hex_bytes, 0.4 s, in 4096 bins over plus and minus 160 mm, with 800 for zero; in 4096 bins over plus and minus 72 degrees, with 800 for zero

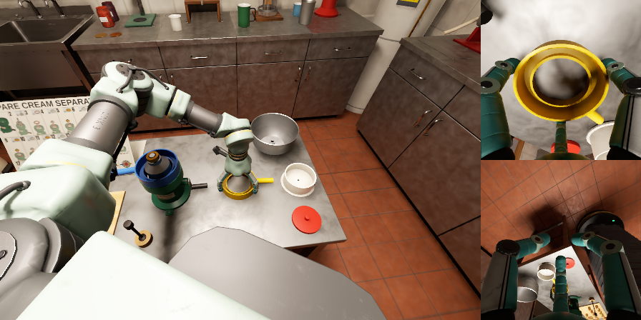R 557 343 197, 0 100 0, -77 0 -64, 37, tips 0 -27 147, 23 13 146, -23 13 146. L -8 620 413, 0 100 0, 7 0 100, 123, tips 0 70 147, 60 -35 147, -60 -35 147. Base. Head 24 50. Camera 1412, 0 77 64, 100 0 0

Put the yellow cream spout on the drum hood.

800800800800800800BC680080080080080080080080080080B7FC7BC80080080040E80073F80972B8757EB8C186F7EC800800800800800
